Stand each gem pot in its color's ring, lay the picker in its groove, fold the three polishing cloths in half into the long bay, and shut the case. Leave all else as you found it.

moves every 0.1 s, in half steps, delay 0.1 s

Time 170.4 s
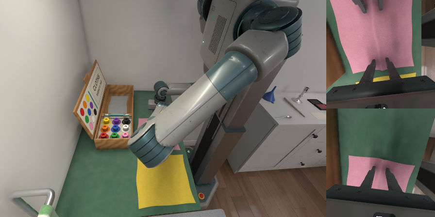C540 R512691437500600500600500509038e590625468 L516691393500600500600500509038e503588317

R500504502500500500497 L502504500500500500497
hold
R502504502500500500497 L502504500500500500497
hold
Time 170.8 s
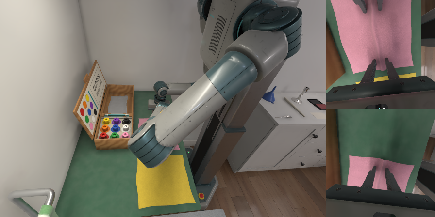C540 R512691437500600500600500509034e590625468 L516691393500600500600500509034e503588317

R502504502500500500497 L502504500500500500497
hold
R502504502500500500497 L502504500500500500497
hold
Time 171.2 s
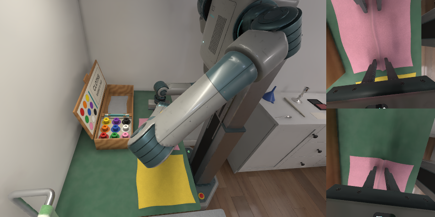C540 R512691437500600500600500509030e590625468 L516691393500600500600500509029e503588317

R502504502500500500497 L502504500500500500497
hold
R502504502500500500497 L502504500500500500497
hold
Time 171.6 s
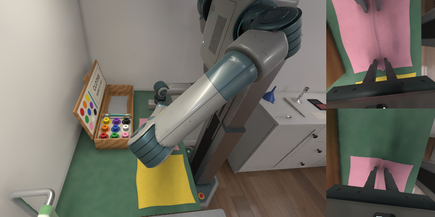C540 R512691437500600500600500509026e590625468 L516691393500600500600500509025e503588317

R502504502500500500497 L502504500500500500497
hold
R502504502500500500497 L502504500500498500497
hold
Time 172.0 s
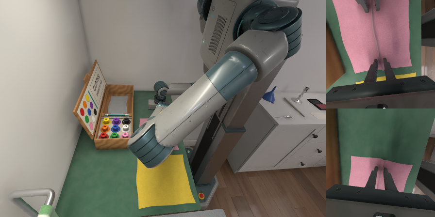C540 R512691437500600500600500509022e590625468 L516691393500600500600500509021e503588317

R502504502500500500497 L502504500500500500497
hold
R502504502500500500497 L502504500500500500497
hold
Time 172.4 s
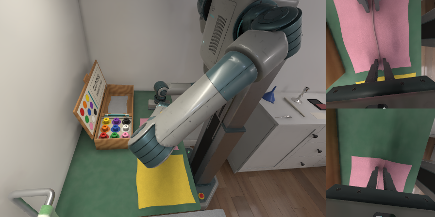C540 R512691437500600500600500509018e590625468 L516691393500600500600500509017e503588317

R502504502500500500497 L502504500500500500497
hold
R500504502498500500497 L502504500500500500497
hold
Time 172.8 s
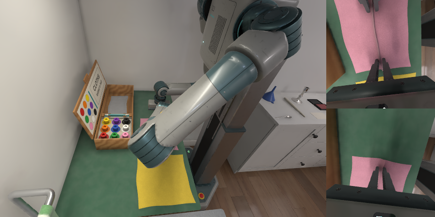C540 R512691437500600500600500509014e590625468 L516691393500600500600500509014e503588317

R500504502500500500497 L502504500500500500497
R502504502500500500500
R502504502500500500497 L502504500500500500497
hold
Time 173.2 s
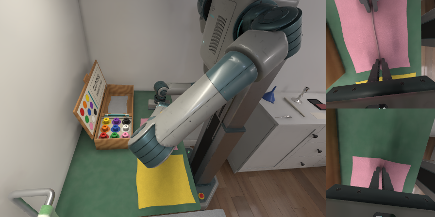C540 R512691437500600500600500509009e590625468 L516691393500600500600500509009e503588317

R500504502500500500497 L502504500500498500497
hold
hold
hold
